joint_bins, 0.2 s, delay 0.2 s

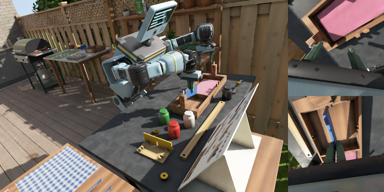R joints 135 28 -94 98 100 -90 159, 518 -103 907, 1 0 -100, -100 0 -1, 5. L joints 134 45 -81 109 103 -103 20, 478 209 969, 0 1 -100, -71 -70 0, 70. Torso joints 314. Base. Camera 966 -983 1425, -61 64 -47, 77 62 -17

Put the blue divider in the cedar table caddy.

127 129 127 129 127 129 128 0 128 128 128 128 128 128 128 162 128 128 128 128
